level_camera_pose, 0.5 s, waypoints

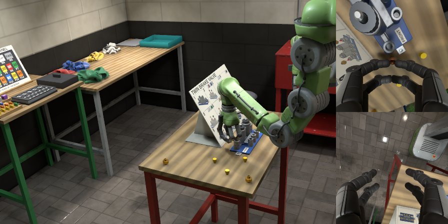R 618 755 1830, 0 100 0, -23 0 -97, 64, tips 19 -41 147, 18 38 147, -18 39 147, -18 -39 147. L 201 815 1448, 0 100 0, 43 0 -90, 7, tips 19 12 131, 18 -11 131, -18 -6 129, -18 6 129. Base. Camera 882, -4 41 91, 100 9 0
R654689708500600500477500403064t500500500i500500500m500500500r500500500 L550704612500600500543500410007t500500500i500500500m500500500r500500500 B500500500

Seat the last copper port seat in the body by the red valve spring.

R654689707500600500477500403042t500511499i500486499m500486499r500514499 L557705615500600501587500450000t500496498i500506497m500503498r500497498
